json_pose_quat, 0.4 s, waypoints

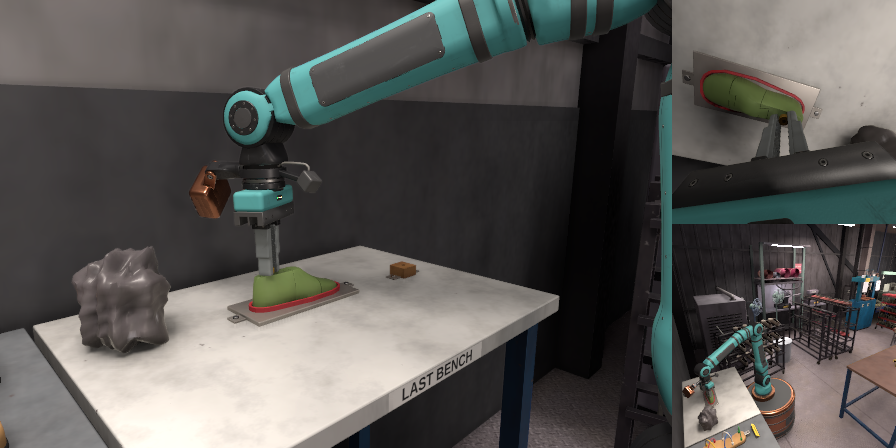R 470 416 71, -3 -2 -100, -76 65 1, 12. Camera -236 592 287, 91 -37 -20, -38 -93 -1
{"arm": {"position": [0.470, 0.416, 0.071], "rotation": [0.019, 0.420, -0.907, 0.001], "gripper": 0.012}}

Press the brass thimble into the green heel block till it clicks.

{"arm": {"position": [0.470, 0.416, 0.076], "rotation": [0.022, 0.419, -0.908, 0.001], "gripper": 0.000}}
